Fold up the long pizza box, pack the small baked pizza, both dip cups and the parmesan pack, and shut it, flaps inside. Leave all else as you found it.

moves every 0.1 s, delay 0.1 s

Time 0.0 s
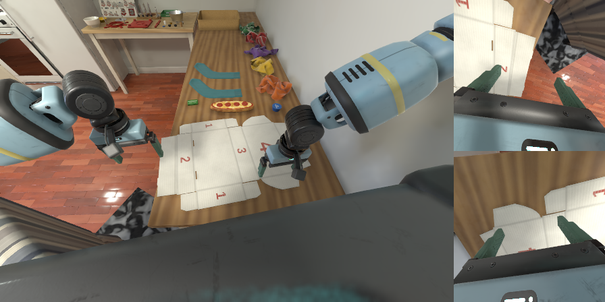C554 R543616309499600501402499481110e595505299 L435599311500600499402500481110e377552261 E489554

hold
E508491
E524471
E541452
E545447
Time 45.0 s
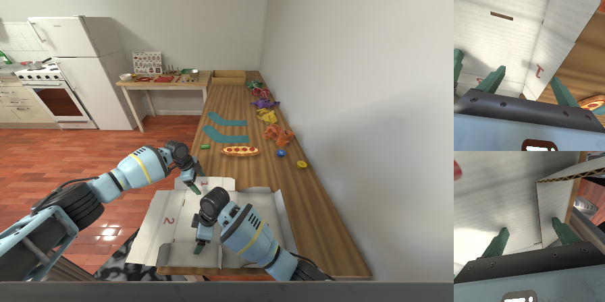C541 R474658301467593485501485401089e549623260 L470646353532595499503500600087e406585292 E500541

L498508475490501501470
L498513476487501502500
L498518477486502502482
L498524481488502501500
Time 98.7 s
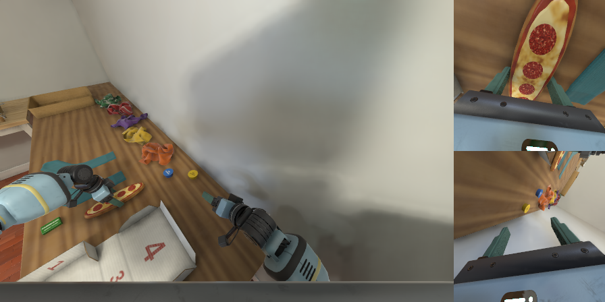C541 R489628326441544568430430485085e576630240 L376660341515598515429500571074e370578261 E500541

L501502500500501500497
hold
L501501500500500500500
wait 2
L500502500
hold
L500502500
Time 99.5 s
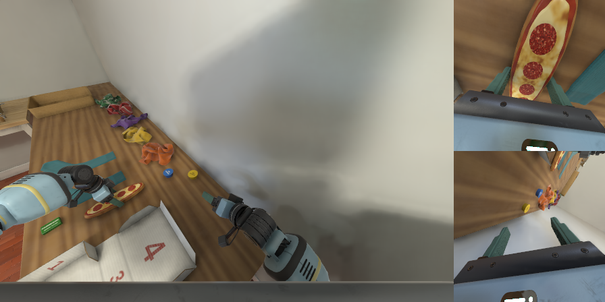C541 R489628326441544568430430485085e576630240 L376660341515598515429500571073e370579262 E500541

hold
L500502500500500500497
L500501500500500500508
hold
hold
L500501500500500500508
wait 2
L500497500
L500490500
L500477500
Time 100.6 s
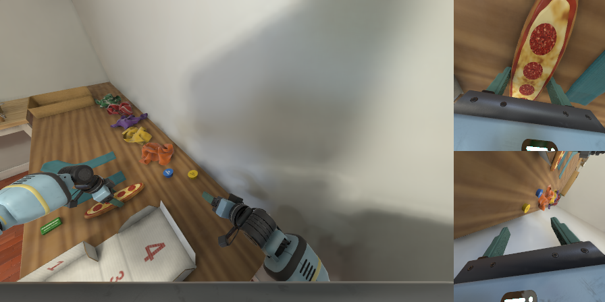C541 R489628325441544568430430485085e576629240 L376660341515598515429500571071e370579261 E500541

L501467498500501500500
L503456490500506501500
L505452479499511501500
L508459468499517502500
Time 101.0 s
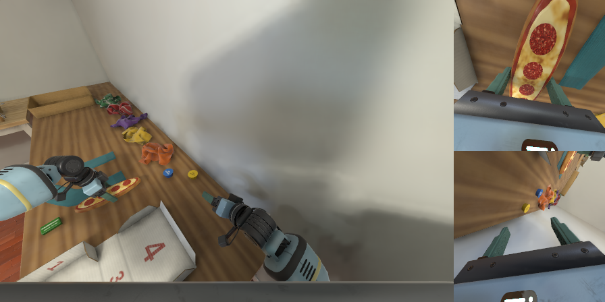C541 R489628326441544568430430485085e576629240 L377644338514598514434499575071e366573257 E500541

L511470459499522502500
L513485450498526502500
L514495444498530502500
L515500441498532502500
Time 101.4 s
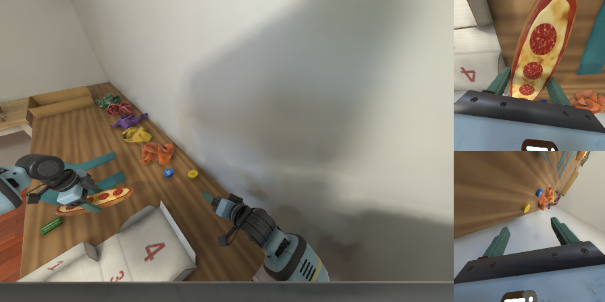C541 R489628326441544568430430485085e576629240 L382633317515599506468498595071e357561241 E500541

L516501440498533502500
L516501440498533500500
L516501441498533499500
L515501441498532499500
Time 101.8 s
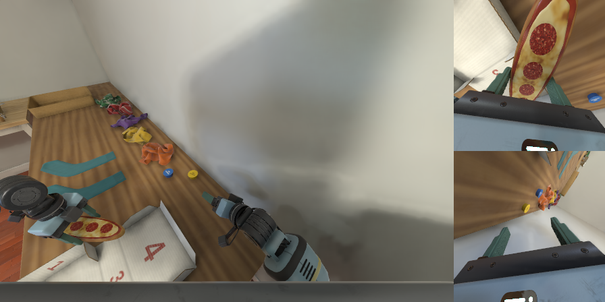C541 R489628326441544568430430485085e576629240 L388633295514599498511500599071e354552230 E500541

L515501441498532499500e500477472
L515501441498532497500
L515504445499530497500
L513517452498526497500
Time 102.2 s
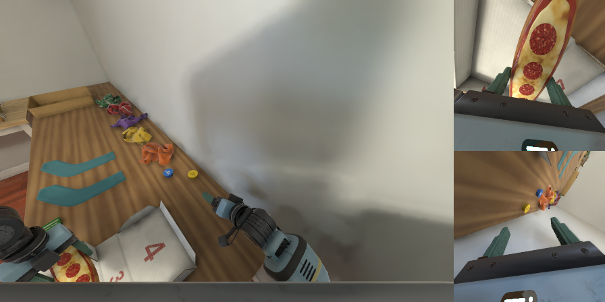C541 R489628325441544568430430485085e576630240 L394634269514598490556501583071e354542218 E500541

L510526462498520497500
L506519478499511498500
L502506493
L500500499500501500500
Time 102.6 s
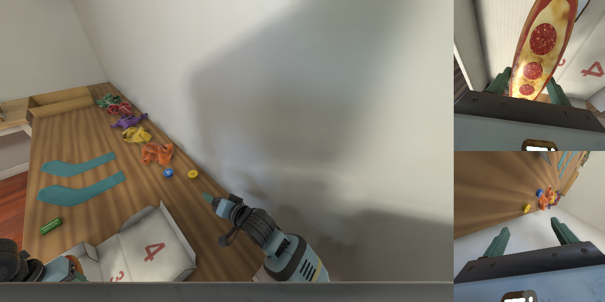C541 R489628325441544568430430485085e576629240 L398641256514598485574500567071e355539216 E500541

hold
hold
L498518500
L496535500
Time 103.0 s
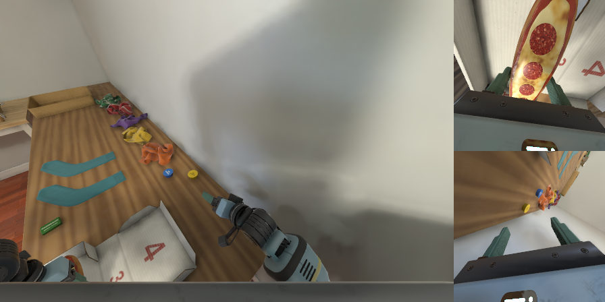C541 R489628325441544568430430485085e576630240 L398642256514598485575500567071e355539216 E500541

L497537500
L499529500
L500521500
L500515500500500501521
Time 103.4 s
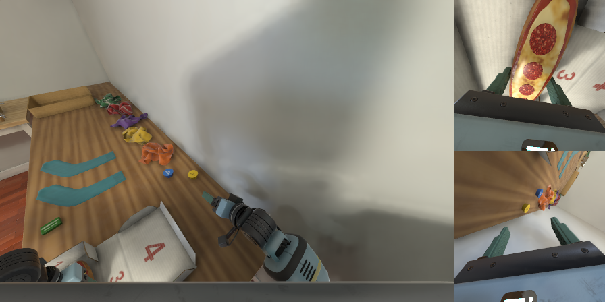C541 R489628325441544568430430485085e576630240 L397657255514598484574500567071e354548222 E500541

L500507500
hold
hold
L500500500
L500495500
